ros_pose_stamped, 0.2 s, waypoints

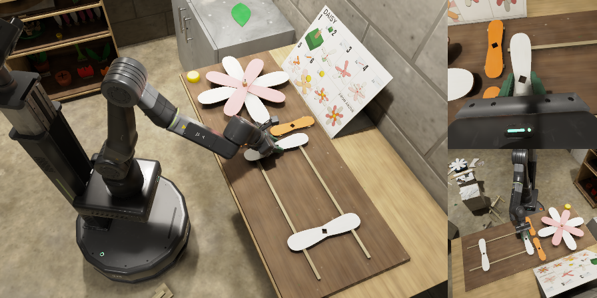R 636 104 862, 60 33 -73, 49 -87 0, 35. Base. Camera 541 -619 1873, -7 56 -83, 99 14 1
pose: {position: {x: 0.6365, y: 0.1036, z: 0.8617}, orientation: {x: -0.901, y: -0.233, z: -0.354, w: 0.092}}
gripper: {position: 0.0345}
base: {forward: 0.0000, left: 0.0000, turn_left: 0.000}

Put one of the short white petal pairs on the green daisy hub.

pose: {position: {x: 0.6397, y: 0.1088, z: 0.8811}, orientation: {x: -0.896, y: -0.211, z: -0.380, w: 0.097}}
gripper: {position: 0.0246}
base: {forward: -0.0002, left: -0.0001, turn_left: 0.000}
